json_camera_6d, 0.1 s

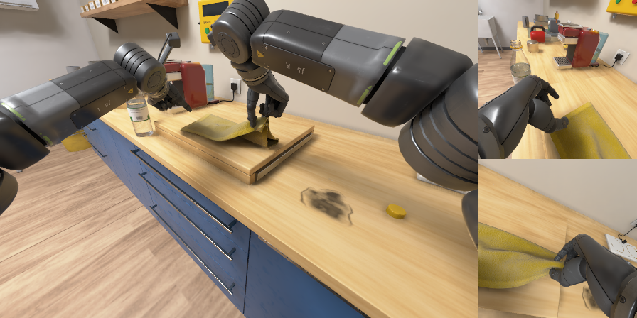R 49 -98 469, -14 74 66, 78 -33 54, 6, tips 15 33 124, 15 65 126, 7 44 71, -10 41 63, -21 39 57. L -183 -173 580, 42 33 85, 74 42 -53, 28, tips 15 -17 125, 15 -76 125, 6 -44 74, -10 -40 66, -21 -39 59. Head -4 16. Camera 295, 2 -85 -53
{"right": {"position": [0.049, -0.098, 0.469], "rotation": [-0.612, -0.586, 0.531, 0.778, -0.325, 0.537], "gripper": 0.006, "thumb": [0.015, 0.033, 0.124], "index": [0.015, 0.065, 0.126], "middle": [0.007, 0.044, 0.071], "ring": [-0.010, 0.041, 0.063], "little": [-0.021, 0.039, 0.057]}, "left": {"position": [-0.183, -0.173, 0.580], "rotation": [0.531, -0.845, 0.066, 0.736, 0.421, -0.530], "gripper": 0.028, "thumb": [0.015, -0.017, 0.125], "index": [0.015, -0.076, 0.125], "middle": [0.006, -0.044, 0.074], "ring": [-0.010, -0.040, 0.066], "little": [-0.021, -0.039, 0.059]}, "head": [-0.068, 0.279]}

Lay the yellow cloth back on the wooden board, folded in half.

{"right": {"position": [0.050, -0.099, 0.468], "rotation": [-0.611, -0.587, 0.530, 0.779, -0.326, 0.536], "gripper": 0.005, "thumb": [0.015, 0.034, 0.124], "index": [0.015, 0.064, 0.126], "middle": [0.007, 0.044, 0.072], "ring": [-0.010, 0.041, 0.064], "little": [-0.021, 0.040, 0.058]}, "left": {"position": [-0.183, -0.173, 0.580], "rotation": [0.532, -0.844, 0.065, 0.736, 0.423, -0.529], "gripper": 0.028, "thumb": [0.015, -0.017, 0.125], "index": [0.015, -0.077, 0.125], "middle": [0.006, -0.044, 0.075], "ring": [-0.010, -0.040, 0.066], "little": [-0.021, -0.039, 0.059]}, "head": [-0.069, 0.279]}
